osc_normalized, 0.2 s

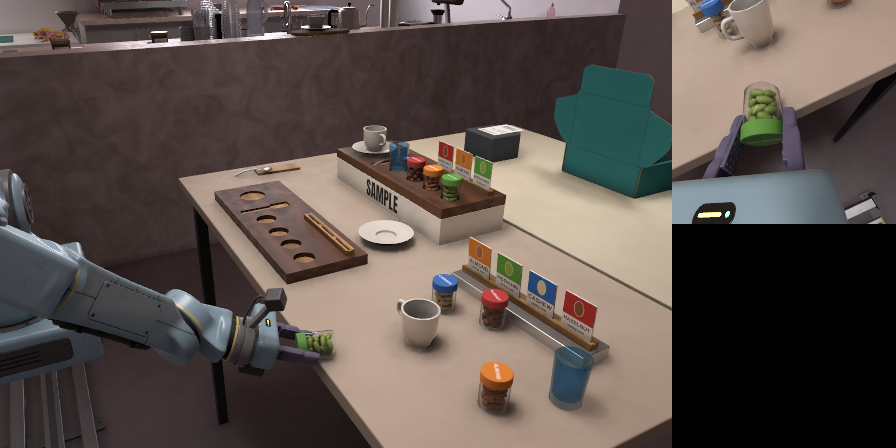R 449 -352 18, 89 -27 -37, -30 -96 -1, 41. Base. Camera 181 -977 542, 40 81 -42, 89 -45 0

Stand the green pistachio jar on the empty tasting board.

[0.000, 0.000, 0.000, 0.000, 0.000, 0.000, 0.09, 0.000, 0.000, 0.000]
